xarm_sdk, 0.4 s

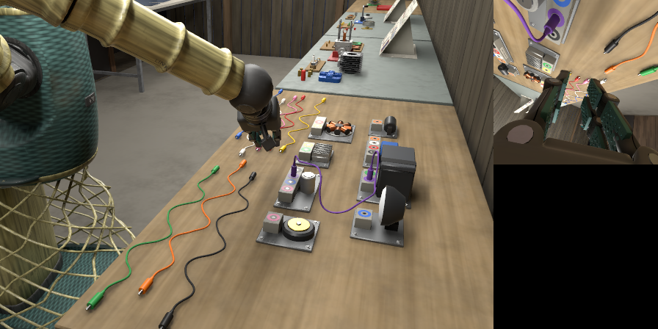R 714 -211 122, 12 73 -67, -99 5 -11, 30. Base. Camera 755 -1140 501, -8 89 -44, 100 10 0
arm.set_servo_cartesian([714.1, -210.8, 122.0, -170.4, 46.8, -85.9])
arm.set_gripper_position(226)
base.move(0.0, 0.0, 0.0)

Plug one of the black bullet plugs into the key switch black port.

arm.set_servo_cartesian([681.0, -208.8, 79.4, -180.3, 55.1, -100.0])
base.move(-0.1, 0.0, 0.0)
